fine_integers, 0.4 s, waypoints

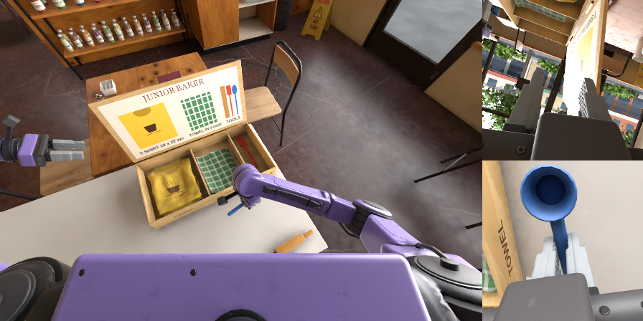R 336 -18 74, 1 0 -100, -81 -59 -1, 13. L 446 525 265, 31 -81 -49, 88 44 -17, 40. Base. Head 0 60. Camera 116 1 776, 50 0 -87, 0 -100 0
33625,-1848,7355,-27960,14175,-155,1308,44643,52546,26518,10707,19268,-8302,4010,0,0,0,-5,10519

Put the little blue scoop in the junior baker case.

36335,-3424,11213,-29762,10170,-154,862,44643,52528,26518,10709,19272,-8300,4010,-1,0,1,-5,10489
